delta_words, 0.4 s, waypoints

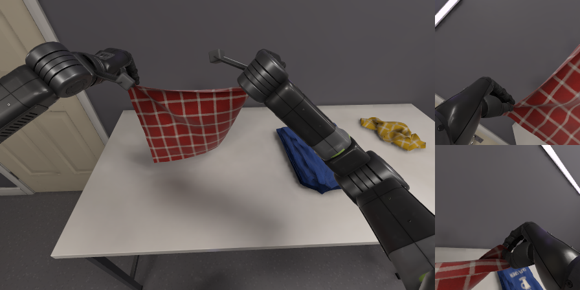R 108 272 542, -2 82 58, 42 -52 75, 0, tips 15 42 122, 21 56 125, 4 57 125, -13 52 121, -28 55 109. L -240 272 526, -2 86 52, -22 50 -84, 0, tips 14 -43 125, 24 -52 126, 4 -51 127, -13 -47 122, -27 -49 109. Base. Head -3 45. Camera 1486, 0 71 71, 100 0 0

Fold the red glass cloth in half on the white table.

R right 18 down 8 away 46 tipaway 1 ccw 1 tipright 1t501508497i500495498m500497499r500500500l500500500 L right 13 down 8 away 45 tipaway 3t504478492i496514494m501507496r500500500l500499500
